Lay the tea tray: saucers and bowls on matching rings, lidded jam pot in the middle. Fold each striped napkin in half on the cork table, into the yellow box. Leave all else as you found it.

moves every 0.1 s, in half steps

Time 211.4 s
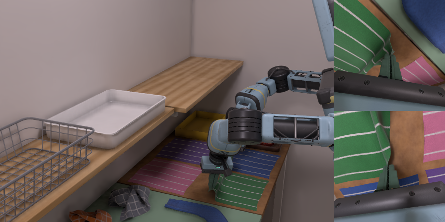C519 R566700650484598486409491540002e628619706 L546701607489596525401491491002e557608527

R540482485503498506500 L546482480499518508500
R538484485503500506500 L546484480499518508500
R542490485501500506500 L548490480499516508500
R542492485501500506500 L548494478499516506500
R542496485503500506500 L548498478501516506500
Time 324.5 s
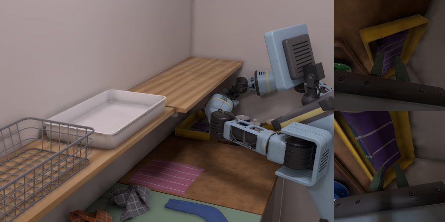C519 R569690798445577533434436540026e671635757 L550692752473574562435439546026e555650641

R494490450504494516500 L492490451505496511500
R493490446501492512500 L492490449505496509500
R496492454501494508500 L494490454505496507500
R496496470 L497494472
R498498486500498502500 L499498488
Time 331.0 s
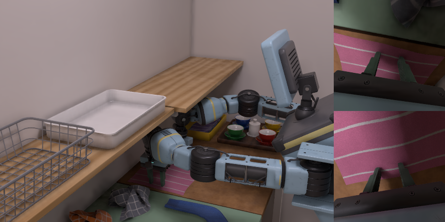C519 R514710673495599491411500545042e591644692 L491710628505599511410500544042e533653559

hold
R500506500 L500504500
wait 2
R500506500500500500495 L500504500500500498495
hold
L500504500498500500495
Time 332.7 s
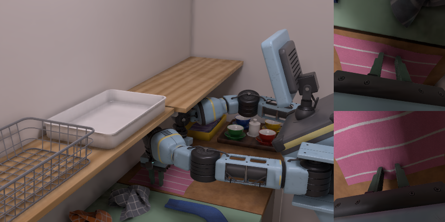C519 R514710673495599491411500545023e591644692 L491710628505599511410499544023e533653559

hold
R498504502500500500500
hold
R500504500500500500495 L500504500498500500495
hold
hold
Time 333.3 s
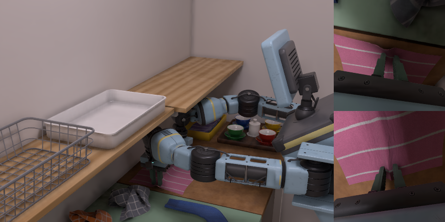C519 R514710673495599491410500544018e591644692 L491710628505599511410499544019e533653559

L502504500500500498500
R500504500500500500495 L502504500500500498495
hold
L500504498
hold
R500504502500500500496 L500504498500500500495
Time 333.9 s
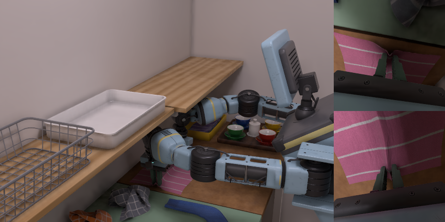C519 R514710673495599491410500545013e591644692 L491710628505599511410500544014e533653559

hold
hold
hold
R500504502500500500497 L500504498500500498497
hold
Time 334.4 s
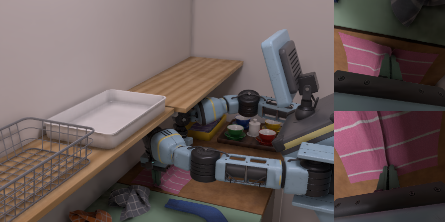C519 R514710673495599490410500545003e591644692 L492710628505599512410500544002e533653559

R500504502500500500497 L500504498498500500497
L500504498498500500500
hold
R498504502502500498504 L500504498500500500504
hold
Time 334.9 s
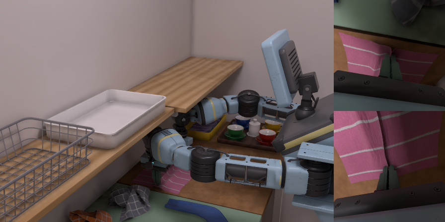C519 R514710673496599491410500544002e591644692 L492710628505599512410499544002e533653559

R500504502500500500500
L498504498498500498500
hold
hold
L500502498
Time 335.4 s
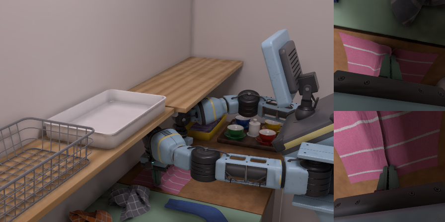C519 R514710673495599490410500544002e591644692 L492710628506599511410500544002e533653559

R500500502 L500500498
R500492502502500502500 L498492498502500502500
R500482502503500506500 L498482498505500505500
R502478502506500513500e517466522 L500478498510500513500
R502482502509498521500 L502482500514500518500
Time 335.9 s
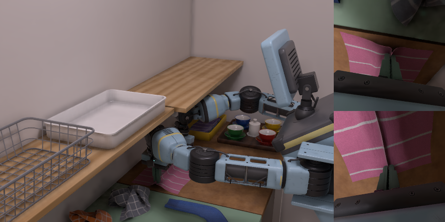C519 R514706673488599494411492544002e593640695 L492707628499599517411492544002e532652554

R502484500509498525500 L502486500517498522500
R502486500509498527500 L502488500519498524500
R502486502511496527500 L502486502519500524500
R502486502511496527500 L502486502519500524500
R502484502509498527500 L502484502519500524500e500492450
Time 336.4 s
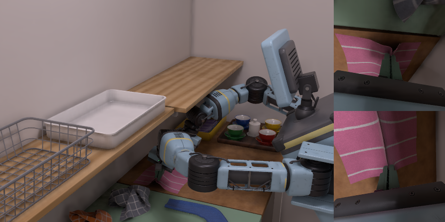C519 R514702673463593503415465539002e601632703 L493703628478591534415465540002e530650539

R504482501509498527500 L504482501517500526500e501488458
R506478503511500527500 L504476503515500526500
R507472505512500529500e524474515 L505470505513500527500
R507472505511500527500e525492523 L505472505511498527500
R507470507513500527500e523496521 L505470507512498529500
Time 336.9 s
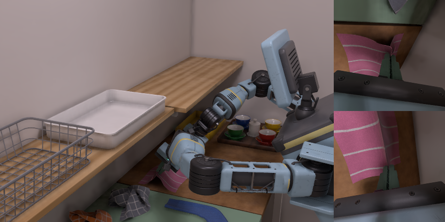C519 R516696674442581511426442534002e608626708 L494697629459579545426442534002e531648529

R507464509511500525500 L507464509511500527500
R510458513511500523500 L509458511511500523500
R510454515511500521500e527496523 L510452515511500521500
R510454517509500521500e530506529 L510452517509500521500
R512454519508500519500e532504528 L510454517508500519500
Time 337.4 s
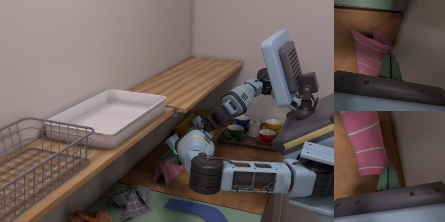C519 R519683678425563519442423527002e615625714 L498684633442562553442423526002e531646527

R512456519508500517500 L512456517508500517500
R511464511506500513500 L513466508506498513500
R515484504 L514482502
R518508498500500496500 L516506498498500498500
R521526493497500488500 L519526494495500491500
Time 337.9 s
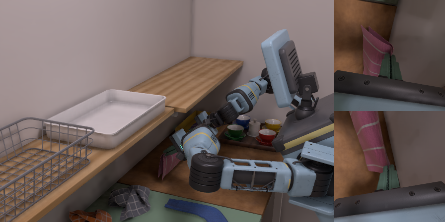C519 R523679679422559520446420525002e620624717 L502680635439557554446419524002e531645528

R527538489494500485500 L525538489492500485500
R531540486492500483500 L531540486492500481500
R532538486492500481500 L534540484492500481500
R534536486492500481500e500498498 L534538484492500483500e501500496
R534536486492500481500e500498498 L534538484492500481500
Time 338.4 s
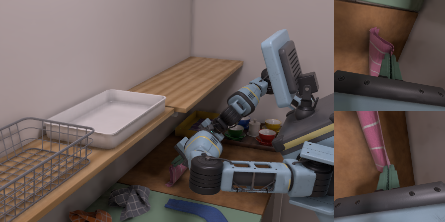C519 R532689675433572515433432530002e620625718 L510690631449571550434431530002e531646527

R536536485492500481500e500502500 L534536484492500481500
R538536483491500479500e498504500 L536538483489500479500
R538534483491500477500e498502500 L538534483489500475500
R538532483489500473500e498500498 L538532485489500473500
R538530483486500471500 L538530483489500473500
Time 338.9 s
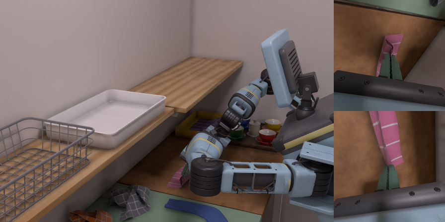C519 R542699671450586507420451536002e620626718 L521700626467585542420451536002e531647527

R534528484489500473500 L536530483489502473500
R531524486491500477500 L531526486489502477500
R519516492494500487500 L521516491492500485500
R510508497497502492514 L510508497497500492514
hold
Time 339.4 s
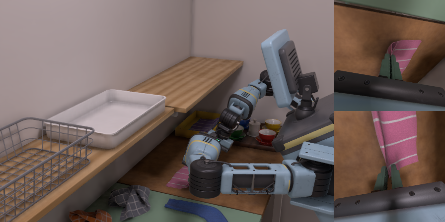C519 R548703668464593502415466539016e619628718 L526705623480591536415466539009e531649527

R500500500500500500500 L500500500
hold
R500500500500500500514 L500500500500500500514
L500500500
hold
hold
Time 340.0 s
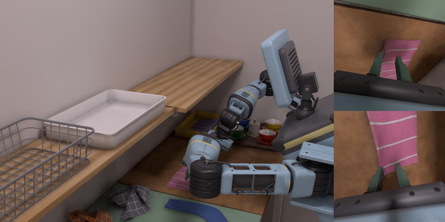C519 R548703668464593502415466539030e619628718 L526705623480591536414466539030e531649527

R502500500500500500510 L500500500500500500510
R502500500499500494500 L502500498497500494500
R504498500498500486500 L506498497495500489500
R507498495495500478500 L510498497492500481500
R509498495495502472500 L512496497489500473500
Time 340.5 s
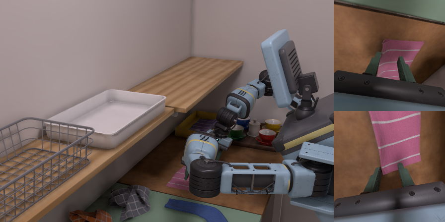C519 R549703668473596500412475540040e618627717 L528704623488594532412475540040e531649529

R511498495494502470500 L511498495486500471500
R511496495494502470500 L512496497489500473500e499496520
R509498495497500474500 L512496497491500477500e500494512
R506498497498500482500 L508498497494502485500
L504500498497502492500
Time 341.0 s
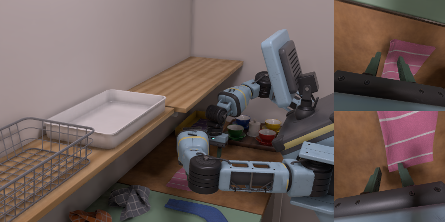C519 R551702666497600496409499541040e612629713 L530703622509597523409498542040e530649533

R502500500500500498500
hold
hold
L500502500
R500504500 L500504500498500500500
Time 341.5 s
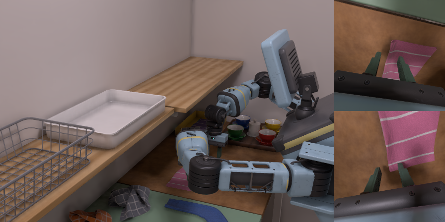C519 R552702666497600496409500541040e612629713 L530704622510597522409500542040e530649533

R502514498 L501510496498502500500
R505522495e496506499 L503516494498504500500
R505524495e496502497 L503522494498504500500
R503522496 L504522498
R502518498 L502518498
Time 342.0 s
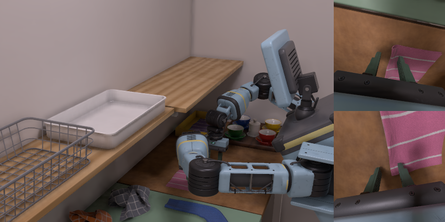C519 R553708665498600496409500541040e611630713 L531708620510597521410500544040e530651533

R500516500 L500514500
R498510500 L500512500
R500506500 L500508500
R500506500 L500504500
R500506500498500498500 L500504500
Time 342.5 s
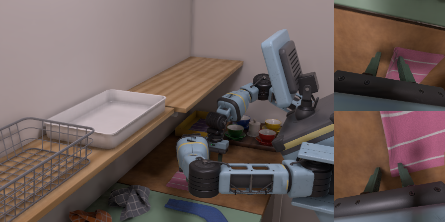C519 R552710665497600496409499541040e611631713 L531710620510597521410500544040e530652533

L500504500498500500500
hold
hold
R498506500500500500496 L498504500500500500496
R496506502 L496504500
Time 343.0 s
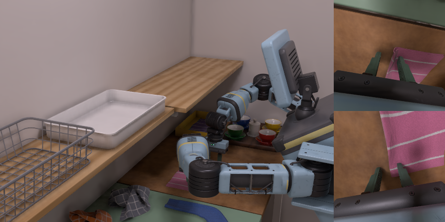C519 R552710665497600496409499542036e611631713 L531710620509597520410499544036e530652533

R496506502500500498494 L494504501500500498494
R496506502 L494504503500500498494
R496506502500500498495 L494506503500500500493
R494506503 L496506500500500500494
R496506502498500500496 L496504500500500500496
